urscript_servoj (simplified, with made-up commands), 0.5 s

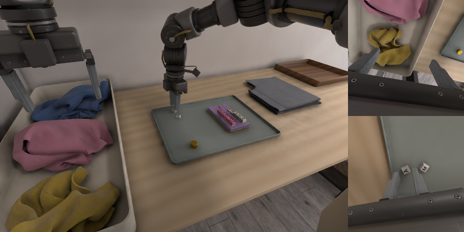R joints 98 36 -125 68 -63 17 52, 610 -410 43, 0 0 -100, -95 30 0, 28. L joints 120 -11 -117 70 -70 39 150, 550 -35 251, 0 0 -100, -36 -93 0, 110. Torso joints 687. Camera 192 21 423, 56 -58 -59, -71 -70 1
right: servoj([1.7025, 0.6229, -2.1839, 1.1878, -1.1001, 0.2950, 0.9071])
right: rq_move(190)
left: servoj([2.0977, -0.1971, -2.0371, 1.2139, -1.2149, 0.6811, 2.6112])
left: rq_move(0)
set_torso([0.687])

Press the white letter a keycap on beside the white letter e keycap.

right: servoj([1.7120, 0.6120, -2.2228, 1.1855, -1.0714, 0.3166, 0.6859])
